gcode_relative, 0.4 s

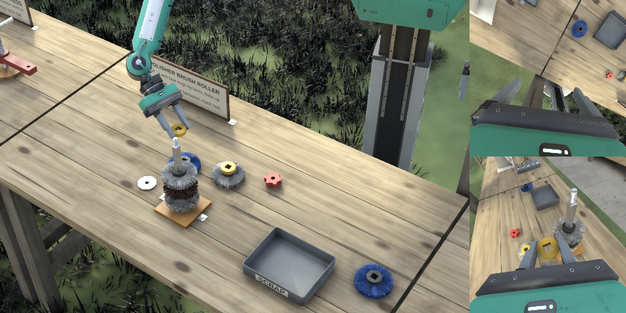R 488 -527 213, 40 68 -61, 86 -51 -1, 42. L 475 249 486, 0 0 -100, 0 -100 0, 110. Camera 1862 149 1518, -69 -26 -68, -32 95 -3

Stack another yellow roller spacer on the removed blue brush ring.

T1 G91 G1 X-39.5 Y-14.8 Z-83.6 A0.2 B-0.4 C1.2 S32.6
T2 G91 G1 X0.3 Y-0.4 Z0.0
